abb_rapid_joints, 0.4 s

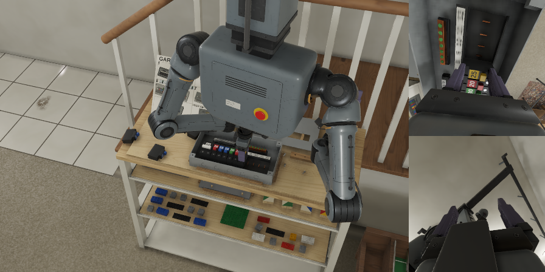R joints -43 23 -21 131 44 72 143, 240 -246 581, 38 0 92, 73 62 -30, 94. L joints -23 19 -34 107 -8 -77 147, 201 124 86, 0 0 -100, -98 -18 0, 52. Torso joints 715. Base. Camera -1054 -428 1625, 59 36 -72, 49 -87 -3
T_ROB_R: MoveAbsJ [-43.2,22.7,-20.8,130.6,44.1,72.4,142.7], vmax, fine, tool0;
T_ROB_R: g_MoveTo 94.0;
T_ROB_L: MoveAbsJ [-23.3,19.4,-33.8,107.3,-8.5,-77.5,147.0], vmax, fine, tool0;
T_ROB_L: g_MoveTo 52.5;
Set_torso [715.2];
Set_base [0.0,0.0,0.0];

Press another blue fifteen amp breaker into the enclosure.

T_ROB_R: MoveAbsJ [-43.2,22.8,-20.8,130.7,44.1,72.4,142.7], vmax, fine, tool0;
T_ROB_L: MoveAbsJ [-25.7,19.2,-32.1,114.5,-8.4,-83.2,145.6], vmax, fine, tool0;
T_ROB_L: g_MoveTo 52.3;
